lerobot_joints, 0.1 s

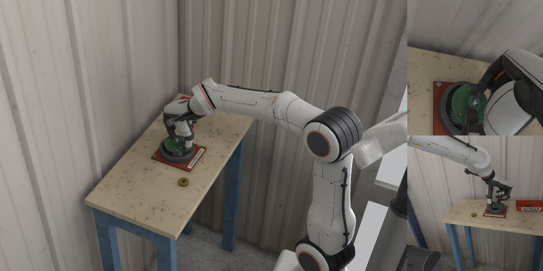R joints 24 3 110 -19 36 6, 597 -233 789, 1 0 -100, 84 -54 0, 14, tips 24 40 155, 25 85 156, 9 64 89, -14 60 80, -31 60 72. Torso joints 229. Camera 17 874 1880, 31 -70 -65, -91 -42 2
{"j1.pos": 23.8, "j2.pos": 2.5, "j3.pos": 109.9, "j4.pos": -18.9, "j5.pos": 36.0, "j6.pos": 6.3, "grip.pos": 10, "thumb_x.pos": 23.7, "thumb_y.pos": 39.6, "thumb_z.pos": 154.9, "index_x.pos": 25.2, "index_y.pos": 85.4, "index_z.pos": 156.3, "middle_x.pos": 8.9, "middle_y.pos": 63.8, "middle_z.pos": 89.4, "ring_x.pos": -14.0, "ring_y.pos": 60.2, "ring_z.pos": 79.6, "little_x.pos": -31.0, "little_y.pos": 59.7, "little_z.pos": 72.2, "t1.pos": 228.5}

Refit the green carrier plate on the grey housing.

{"j1.pos": 23.8, "j2.pos": 2.2, "j3.pos": 109.0, "j4.pos": -19.0, "j5.pos": 37.6, "j6.pos": 5.4, "grip.pos": 12, "thumb_x.pos": 23.8, "thumb_y.pos": 38.3, "thumb_z.pos": 154.8, "index_x.pos": 25.3, "index_y.pos": 87.3, "index_z.pos": 156.3, "middle_x.pos": 8.9, "middle_y.pos": 63.9, "middle_z.pos": 89.5, "ring_x.pos": -14.2, "ring_y.pos": 60.6, "ring_z.pos": 79.6, "little_x.pos": -30.2, "little_y.pos": 59.1, "little_z.pos": 72.8, "t1.pos": 228.5}
